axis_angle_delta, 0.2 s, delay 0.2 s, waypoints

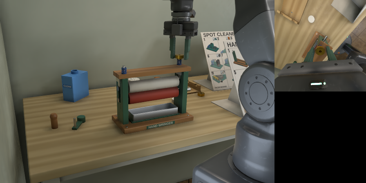R 493 -177 1046, -1 0 -100, -93 -37 1, 41. Base. Camera -160 549 1230, 74 -60 -32, -63 -78 0

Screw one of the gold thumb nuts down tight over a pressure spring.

position: 0.0 0.0 0.0; rotation: -0.04 -0.45 0.89 1.1; gripper: 0.1
base: 0.0 0.0 0.0
